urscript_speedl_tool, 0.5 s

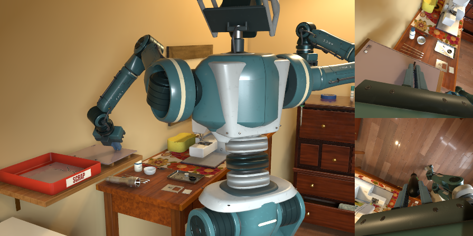R 501 177 1443, 0 100 0, 21 0 -98, 25. L -249 418 1407, 20 74 64, 96 0 -29, 6. Base. Camera 1382, 0 21 98, 100 2 0

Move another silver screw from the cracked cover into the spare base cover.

speedl(in_tool([0.000, 0.000, 0.000, 0.00, 0.00, 0.00]), a=5) # right
rq_move(254) # right
speedl(in_tool([0.001, 0.000, -0.001, 0.00, 0.00, 0.00]), a=5) # left
rq_move(207) # left
set_base([0.000, 0.000, 0.000])
